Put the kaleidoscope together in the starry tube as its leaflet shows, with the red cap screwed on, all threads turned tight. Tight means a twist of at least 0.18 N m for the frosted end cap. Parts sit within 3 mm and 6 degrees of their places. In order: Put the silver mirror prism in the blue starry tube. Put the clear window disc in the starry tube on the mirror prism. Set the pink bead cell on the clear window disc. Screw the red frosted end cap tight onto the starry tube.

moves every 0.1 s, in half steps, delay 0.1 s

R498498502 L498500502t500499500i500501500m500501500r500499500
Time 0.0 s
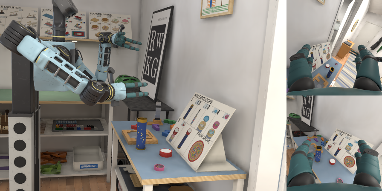C509 R490546547557507582581475446112t519434631i519566631m481566631r481434631e395500505 L481497667569507428435464433112t519566631i519434631m481434631r481566631e430567722

L500504504504498500500t500488500i500512500m500512500r500488500
L504510510510496502500
L510520518520492506500t500489500i500511500m500511500r500489500
L516532526528488510500t500489500i500511500m500511500r500489500
L521542532536486515500t500489500i500511500m500511500r500489500
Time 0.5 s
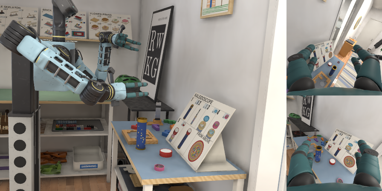C509 R490546547557507582581475446112t519434631i519566631m481566631r481434631e395500505 L483499669571513431437468429092t519554631i519446631m481446631r481554631e429565724

L525548536538486517500t500489500i500511500m500511500r500489500
L525550538540486519500t500489500i500511500m500511500r500489500
L527552540542486521500t500489500i500511500m500511500r500489500
L529552542542486523500t500489500i500511500m500511500r500489500e503458532
L531554543542486523500t500488500i500511500m500511500r500489500
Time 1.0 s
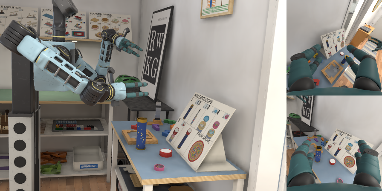C509 R490546547557507582581475446112t519434631i519566631m481566631r481434631e395500505 L489510677574540446448482416059t519536631i519461631m481461631r481539631e428558733

L531556545540488525500t500488500i500512500m500512500r500488500
L533560545540488525500t500487500i500512500m500512500r500488500
L535562547538490527500t500494500i500513500m500513500r500487500e498452530
L535564549536490529500t500495499i500506499m500506499r500494499e495446532
L537564551534492531500i500503499m500503499r500497499e498442530
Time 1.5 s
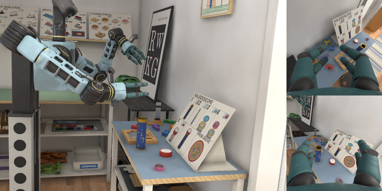C509 R490546547557507582581475446112t519434631i519566631m481566631r481434631e395500505 L496524686567566467457498410027t519521631i519478632m481478632r481522632e429549738

L539568555533492533500t500493498i500507497m500507497r500493497e508452516
L545572557531494535500t500499500i500502500m500502500r500498500e514456508
L547576559529494536500t500495498i500510497m500510497r500490497e520466498
L551580563527494538500t500490496i500517494m500517494r500483494e524472492
L553586567525494538500t500502501i500499501m500499501r500501501e530470486
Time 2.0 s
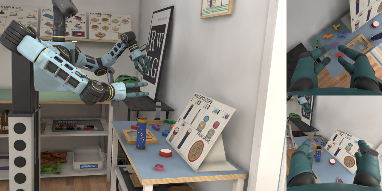C509 R490546547557507582581475446112t519434631i519566631m481566631r481434631e395500506 L505539699548587487461508408015t519516630i519485629m481485629r481515629e430539742

L557590569521496540500e534476481
L559594573517496540500e543486469
L559596573511498538500
L559598573507498536500
L555598569505500532500
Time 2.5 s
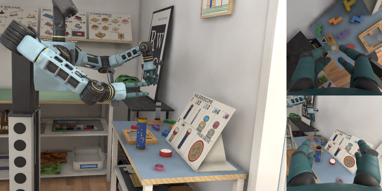C509 R490546547557507582581475446112t519434631i519566631m481566631r481434631e395500505 L517559714520598500461508408020t519518631i519482631m481482631r481518631e438535737

L551598565502500528500
L541588551502500522500
L527572532500498514500
L514548516500500508500
L504526506
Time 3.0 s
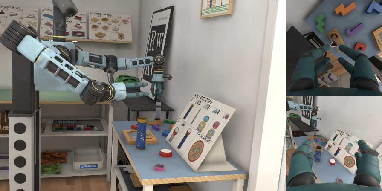C509 R491546547557507582581475446112t519434631i519566631m481566631r481434631e395500506 L526578726501600500461500408020t519518631i519482631m481482631r481518631e448533725

hold
hold
hold
L502514496t500498500i500501500m500501500r500499500
L504528492t500496498i500506498m500506498r500494498
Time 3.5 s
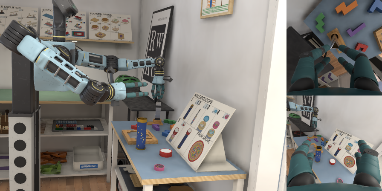C509 R490546547557507582581475446112t519434631i519566631m481566631r481434631e395500506 L526580726500600500460500408020t519518631i519482631m481482631r481518631e450533723

L506542490t500496500i500503500m500503500r500497500
L504546492t500496499i500506498m500506498r500494498
L502542496t500499501i500500501m500500501r500500501
L500534498t500497499i500506498m500506498r500494498
L502522498t500501501i500498501m500498501r500502501
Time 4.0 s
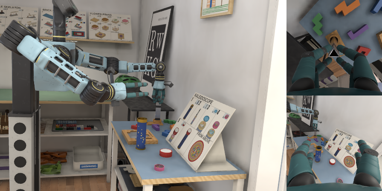C509 R490546547557507582581475446112t519434631i519566631m481566631r481434631e395500506 L527588725500600500460500408011t519514631i519487630m481487630r481513630e451535721

L504510498i500499501m500499501r500501501
hold
hold
L498500500
Lt500495500i500505500m500505500r500495500
hold
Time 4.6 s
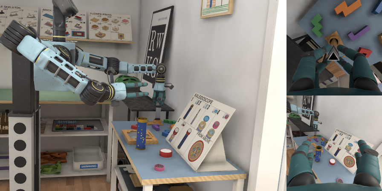C509 R490546547557507582581475446112t519434631i519566631m481566631r481434631e395500506 L528590724500600500460500408013t519514631i519486631m481486631r481514631e452536719

Lt500494500i500505500m500505500r500495500
Lt500494500i500505500m500505500r500495500
Lt500494500i500505500m500505500r500495500
Li500505500m500505500r500495500
Lt500496498i500507497m500506497r500494497
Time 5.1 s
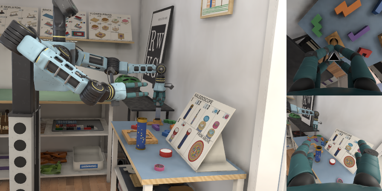C509 R490546547557507582581475446112t519434631i519566631m481566631r481434631e395500506 L528591724500600500460500408000t519507632i519492631m481492631r481508631e452536719

Lt500492496i500512494m500512494r500489494
Lt500489494i500517491m500516491r500484491
hold
Lt500488494i500517491m500517491r500483491
hold
Lm500518491
Li500517491r500483491
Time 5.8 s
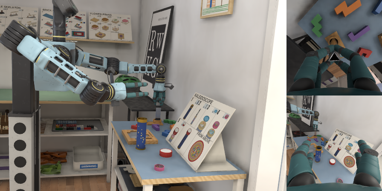C509 R490546547557507582581475446112t519434631i519566631m481566631r481434631e395500506 L528591724500600500460500408000t519505631i519495631m481494631r481505630e452536719

Lt500488494i500518490m500518490r500482490
hold
hold
L496496502
L494496502
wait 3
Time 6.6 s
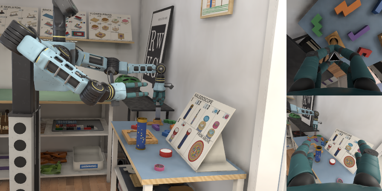C509 R490546547557507582581475446112t519434631i519566631m481566631r481434631e395500506 L528590724500600500460500408000t519505631i519495631m481495631r481505630e451536720

L498490500
L498482500
L498476500
L496478502
L496484502
hold
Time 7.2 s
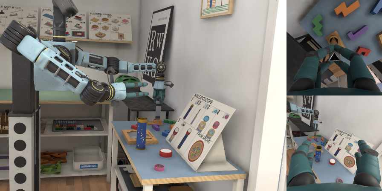C509 R490546547557507582581475446112t519434631i519566631m481566631r481434631e395500506 L528587724500600500460500408000t519505631i519495631m481495631r481505630e451535720

hold
hold
L498478500
L496458494
L495442466498504500500
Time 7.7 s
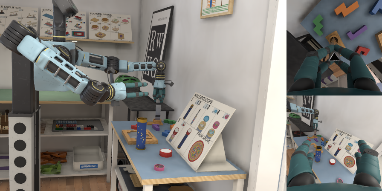C509 R490546547557507582581475446112t519434631i519566631m481566631r481434631e395500506 L528585724500600500460500408000t519505631i519495631m481495631r481505630e451534720

L491442432496508500500
L488450400494510500500
L484460380492512502500
L480468368492512502500m500519489e510514472
L478470364492514502500e515514464
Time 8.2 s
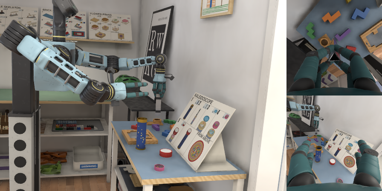C509 R490546547557507582581475446112t519434631i519566631m481566631r481434631e395500506 L527574707500600497455497411000t519504631i519495631m481495631r481505630e452533721

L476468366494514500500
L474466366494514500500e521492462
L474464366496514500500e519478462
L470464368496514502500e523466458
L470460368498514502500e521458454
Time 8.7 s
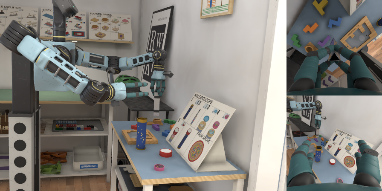C509 R490546547557507582581475446112t519434631i519566631m481566631r481434631e395500506 L523568678500600494446495416000t519504631i519495631m481495630r481505630e455533714

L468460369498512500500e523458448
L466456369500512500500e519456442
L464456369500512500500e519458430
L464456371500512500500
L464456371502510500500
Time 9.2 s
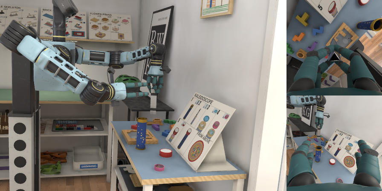C509 R490546547557507582581475446112t519434631i519566631m481566631r481434631e395500506 L517559650499600494439495421000t519504631i519495631m481495630r481505630e460525703

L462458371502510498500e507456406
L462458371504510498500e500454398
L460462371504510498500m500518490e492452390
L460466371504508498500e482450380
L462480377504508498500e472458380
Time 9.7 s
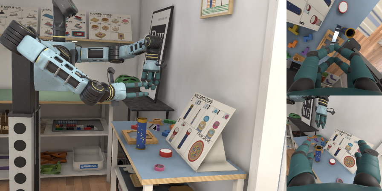C509 R490546547557507582581475446112t519434631i519566631m481566631r481434631e395500506 L510551623499600497433497426000t519504631i519495630m481495630r481505630e461516683

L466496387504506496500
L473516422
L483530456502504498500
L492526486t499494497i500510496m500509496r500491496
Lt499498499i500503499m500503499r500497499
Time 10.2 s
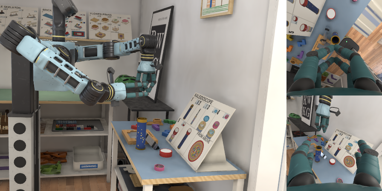C509 R490546547557507582581475446112t519434631i519566631m481566631r481434631e395500506 L505552604500600501430501428000t519505631i519494631m481495630r481505630e456511662

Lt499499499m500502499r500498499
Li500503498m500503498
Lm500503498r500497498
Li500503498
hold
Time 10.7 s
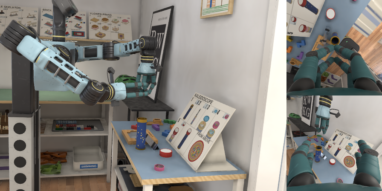C509 R490546547557507582581475446112t519434631i519566631m481566631r481434631e395500506 L505553604500600501430501429000t518506631i519493631m481493631r481506631e456512662

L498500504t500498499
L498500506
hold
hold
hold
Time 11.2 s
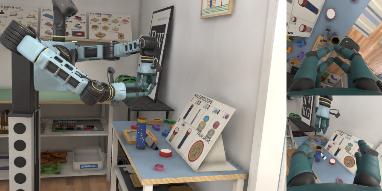C509 R490546547557507582581475446112t519434631i519566631m481566631r481434631e395500505 L505553604500600501430500429000t519506631i519493630m481493630r481506630e456512662

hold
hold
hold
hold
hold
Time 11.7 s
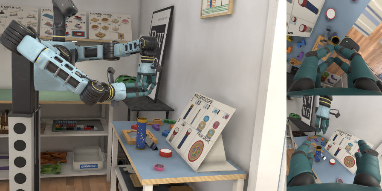C509 R490546547557507582581475446112t519434631i519566631m481566631r481434631e395500505 L505553604500600501430500429000t519506631i519493630m481493630r481506630e456512662

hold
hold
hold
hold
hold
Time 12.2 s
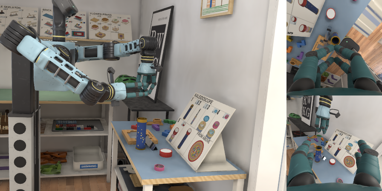C509 R490546547557507582581475446112t519434631i519566631m481566631r481434631e395500505 L505553604500600501430500429000t519506631i519493630m481493630r481506630e456512662

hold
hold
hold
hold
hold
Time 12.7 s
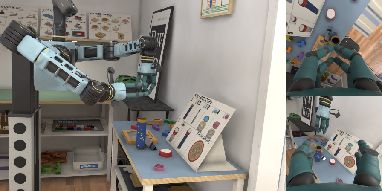C509 R490546547557507582581475446112t519434631i519566631m481566631r481434631e395500505 L505553604500600501430500429000t519506631i519493630m481493630r481506630e456512662

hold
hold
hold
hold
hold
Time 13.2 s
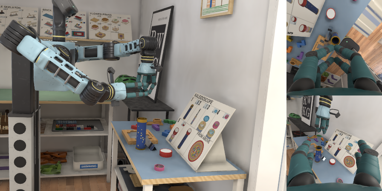C509 R490546547557507582581475446112t519434631i519566631m481566631r481434631e395500505 L505553604500600501430500429000t519506631i519493630m481493630r481506630e456512662

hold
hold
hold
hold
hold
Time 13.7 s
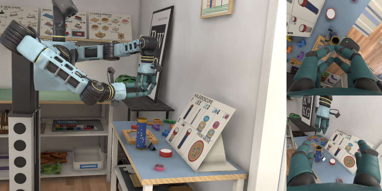C509 R490546547557507582581475446112t519434631i519566631m481566631r481434631e395500505 L505553604500600501430500429000t519506631i519493630m481493630r481506630e456512662

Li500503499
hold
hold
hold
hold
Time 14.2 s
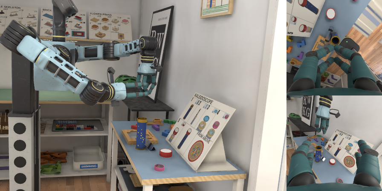C509 R490546547557507582581475446112t519434631i519566631m481566631r481434631e395500505 L505553604500600501430500429000t519506631i519493631m481493630r481506630e456512662

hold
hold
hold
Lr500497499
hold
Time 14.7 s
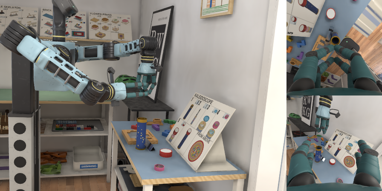C509 R490546547557507582581475446112t519434631i519566631m481566631r481434631e395500505 L505553604500600501430500429000t519506631i519493631m481493630r481506630e456512662

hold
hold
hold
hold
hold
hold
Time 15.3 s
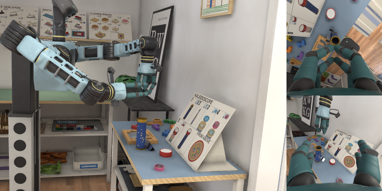C509 R490546547557507582581475446112t519434631i519566631m481566631r481434631e395500505 L505553604500600501430500429000t519506631i519493631m481493630r481507630e456512662

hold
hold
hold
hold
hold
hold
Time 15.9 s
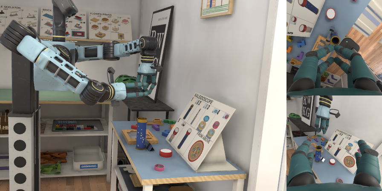C509 R490546547557507582581475446112t519434631i519566631m481566631r481434631e395500505 L505553604500600501430500429000t519506631i519493631m481493630r481507630e456512662

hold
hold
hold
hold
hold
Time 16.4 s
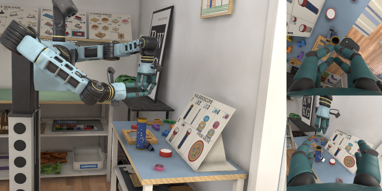C509 R490546547557507582581475446112t519434631i519566631m481566631r481434631e395500505 L505553604500600501430500429000t519506631i519493631m481493630r481507630e456512662

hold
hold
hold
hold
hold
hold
